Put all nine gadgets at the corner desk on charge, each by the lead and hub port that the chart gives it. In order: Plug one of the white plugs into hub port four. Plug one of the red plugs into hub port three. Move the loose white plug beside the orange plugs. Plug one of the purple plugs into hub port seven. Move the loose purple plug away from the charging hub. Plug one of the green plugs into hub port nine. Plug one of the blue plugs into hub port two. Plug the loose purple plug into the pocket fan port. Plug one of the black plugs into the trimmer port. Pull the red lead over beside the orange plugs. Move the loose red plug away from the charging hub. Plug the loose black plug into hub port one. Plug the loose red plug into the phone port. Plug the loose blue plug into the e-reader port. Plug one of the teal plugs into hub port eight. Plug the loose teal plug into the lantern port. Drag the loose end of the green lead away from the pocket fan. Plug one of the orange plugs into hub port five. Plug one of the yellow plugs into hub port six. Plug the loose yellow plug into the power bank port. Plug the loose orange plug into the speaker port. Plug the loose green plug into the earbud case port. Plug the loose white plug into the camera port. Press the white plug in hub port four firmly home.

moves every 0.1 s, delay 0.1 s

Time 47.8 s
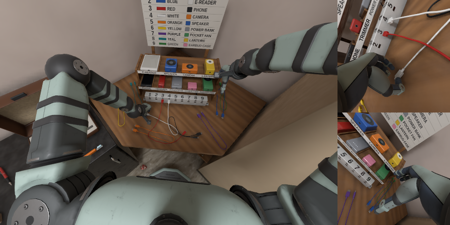C559 R557596345499600499509501600080t513490603i518589604m503590605r489590602e560505262 L465667349487599506459500409014t514479591i515442592m505464563r491466555e434554310 E505558

L500504499t500495500i500506500
hold
Lt500496500i500506500
Li501505500
Li501505500
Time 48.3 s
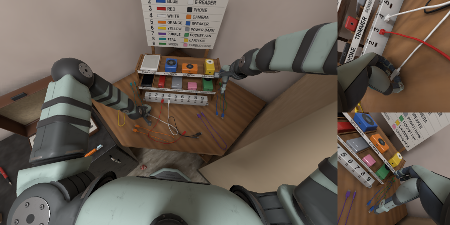C559 R557596345499600499509501600080t513490603i518589604m503590605r489590602e560505263 L465670349487599506459500409007t514475591i515448592m505464562r491466555e435556311 E505558

Lt500498500i500505500
Lt500500499i500501499
Lt501498498i501503498m500500498r500500498
Lm500500497
Lt501495498i501505499r500500497
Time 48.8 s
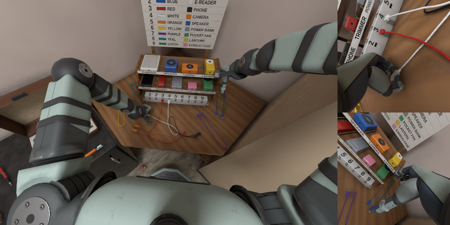C559 R557596345499600499509501600080t513490603i518589604m503590605r489590602e560505263 L465670349487599506459500409004t514474591i515451591m505464562r491466555e435556311 E505558

Li500504499m500500497
Lm500500497r500500498
Lr500500498
Lm500500497r500500498
L500499499
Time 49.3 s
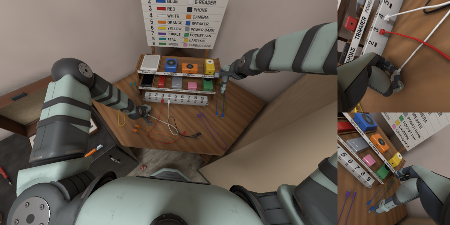C559 R557596345499600499509501600080t513490603i518589604m503590605r489590602e560505263 L465670349487599506459500409004t515474590i515452592m505464557r491466552e435556311 E505558

L500494499m500500498r500499498
L500487499
L500477499
L498471498500499500500i501504498m500499499r500499499
L489477492500496500500
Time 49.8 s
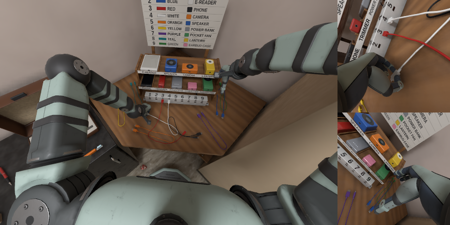C559 R558596345499600499509501600080t513490603i518589604m503590605r489590602e560505262 L465665348487599506459500409004t515474590i515452592m505464555r491465549e434551310 E505558

L478487484500493500500
L470498478500491500500
L466505476500490500500
L471510479500491500500
L479513484500494500500
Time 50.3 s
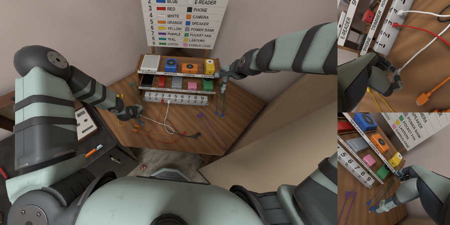C559 R558596345499600499509501600080t513490603i518589604m503590605r489590602e560505263 L453660341487599504471500404004t515474590i516452592m505463554r491464548e426545306 E505558

L489516491500497500500
L497517496
L500514500
L501509500
L500505499
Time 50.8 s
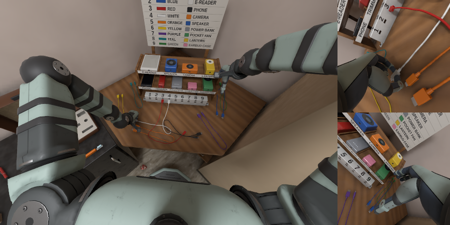C559 R558596345499600499509501600080t513490603i518589604m503590605r489590602e560505263 L447668337487599503476500403004t515474590i516452592m505463554r491464548e423552307 E505558

L500502499
hold
hold
hold
hold
